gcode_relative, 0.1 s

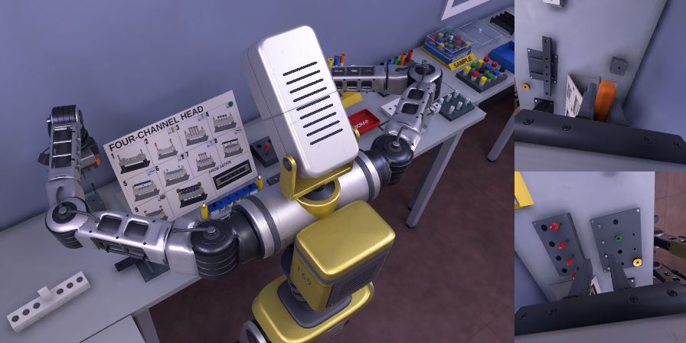R 407 -288 173, 0 0 -100, -100 -3 0, 27. L 537 346 220, -1 0 -100, 100 3 -1, 15. Base. Camera -383 428 1216, 54 -37 -76, -53 -84 3

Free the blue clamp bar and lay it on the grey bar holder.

T2 G91 G1 X17.6 Y2.9 Z-7.8 A0.0 B0.0 C0.0 S0.2
